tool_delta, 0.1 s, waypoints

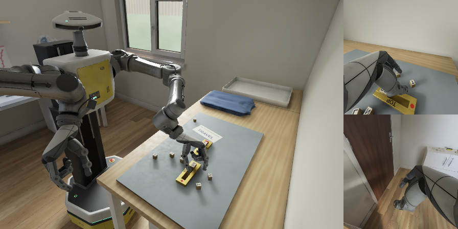R -242 401 346, 45 85 -28, -53 0 -85, 26, tips 14 21 134, 17 80 135, 7 47 80, -11 44 71. L 111 545 533, 13 83 -54, -99 8 -10, 27, tips 14 -21 134, 16 -81 136, 7 -47 80, -11 -43 71. Base. Camera 622, 1 50 87, 100 -2 0

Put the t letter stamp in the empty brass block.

R500500500500500500501t500500500i500500500m500500499r500500500 L496500511493504494501t500500500i500500500m500500498r500500499 B500499500
